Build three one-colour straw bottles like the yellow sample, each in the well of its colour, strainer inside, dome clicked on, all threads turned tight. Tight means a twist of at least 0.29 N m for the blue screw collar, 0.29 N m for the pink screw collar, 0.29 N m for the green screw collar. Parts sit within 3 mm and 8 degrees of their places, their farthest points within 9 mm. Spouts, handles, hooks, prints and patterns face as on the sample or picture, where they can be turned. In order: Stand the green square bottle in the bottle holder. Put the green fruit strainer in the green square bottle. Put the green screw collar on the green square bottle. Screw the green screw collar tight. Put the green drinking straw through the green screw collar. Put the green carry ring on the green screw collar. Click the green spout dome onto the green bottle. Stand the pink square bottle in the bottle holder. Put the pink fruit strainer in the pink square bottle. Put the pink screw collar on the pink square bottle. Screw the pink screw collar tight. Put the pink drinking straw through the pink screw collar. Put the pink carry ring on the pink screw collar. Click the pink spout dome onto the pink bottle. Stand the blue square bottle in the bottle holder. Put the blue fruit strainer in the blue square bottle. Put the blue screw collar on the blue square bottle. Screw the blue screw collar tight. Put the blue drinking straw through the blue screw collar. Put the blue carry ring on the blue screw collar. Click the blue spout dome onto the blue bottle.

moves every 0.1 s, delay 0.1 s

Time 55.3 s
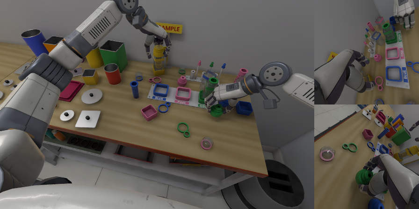C552 R561614337500600500403500523041t515517624i524574625m505574625r490540560l479540554e629565266 L500584386500600500404500471054t515488624i523419625m507419625r490460566l479461560e422566330

R500462509499482500500e488483523
R499464514499482500500
R499466519500482500500t503536489r499501499l500501499
R498472525500482500500
R498480531500482499500
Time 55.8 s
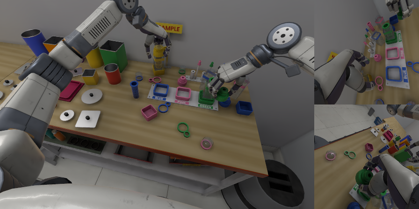C552 R560595342500600500400500492041t515517624i524574626m505574625r490541557l478541552e622558278 L500584386500600500404500471054t515488624i523419625m507419625r490460566l479461560e422566330

R497489536500483499500r500502499
R497495539500483500500
R497502534500484500500
R498510523500487499500
R500511512500492499500
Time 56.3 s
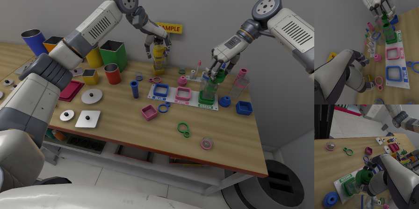C552 R559589359499600500408499462041t515517624i524574626m505574625r490543556l478542551e602553296 L500584386500600500404500471054t515488624i523419625m507419625r490460566l479461560e422566329

R501506505
R501502501501499500500
hold
hold
R500504501500500499500
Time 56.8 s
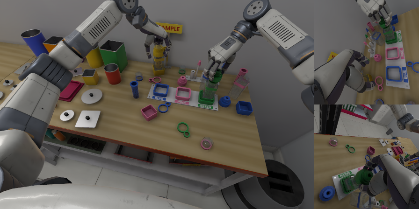C552 R559592363500600500411500455041t515517624i524574626m505574625r490543556l478542551e596553300 L500584386500600500404500471054t515488624i523419625m507419625r490460566l479461560e422566330

R501508502500500498500
R501510501
R500510500
R500510500
R500508500500502500500e503502498
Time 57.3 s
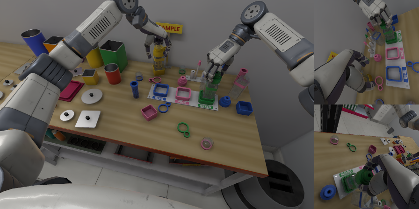C552 R559596363502600500411502455041t515517624i524574626m505574625r490543556l478542551e595555300 L500584386500600500404500471054t515488624i523419625m507419625r490460566l479461560e422566330

R500505500500515500500e516503492
R500502500500530500500e531504482
R501501500500545500500
R502501500500553500500
R501501500501556501500e542499465
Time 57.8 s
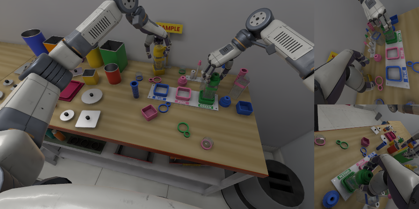C552 R559598363502600499401502490041t515517624i524574626m505574625r490543556l478542551e606557293 L500584386500600500404500471054t515488624i523419625m507419625r490460566l479461560e422566330

R501501500501555500500
R501501500501552500500
R500501500500548500500
R501501500500546500500
R501501500500545500500
